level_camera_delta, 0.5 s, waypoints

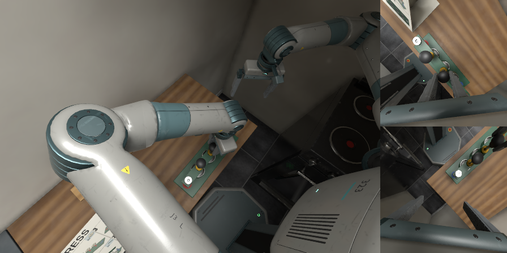R 283 646 451, 0 100 0, -100 0 1, 128. L 132 699 233, 0 100 0, -33 0 94, 36. Base. Camera 876, 5 91 41, 100 -6 0

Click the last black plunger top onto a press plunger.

R500500500 L499506500500500500464 B500500500
